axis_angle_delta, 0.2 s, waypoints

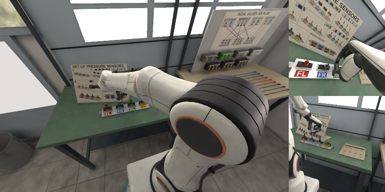R 559 131 962, 1 -1 -100, 92 -40 1, 0, tips 24 51 154, 26 81 156, 9 64 89, -14 61 79, -31 60 72. Base. Camera 19 133 1492, 68 -21 -70, -30 -95 0

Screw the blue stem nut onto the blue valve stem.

position: 0.0 2.9 -1.0; rotation: 0.91 0.28 0.31 0.8; gripper: 0.1; thumb: 0.1 0.8 -0.3; index: 0.1 -0.8 -0.4; middle: 0.0 0.0 0.0; ring: 0.0 0.0 0.0; little: 0.1 -0.1 0.1
base: 0.0 0.0 0.0
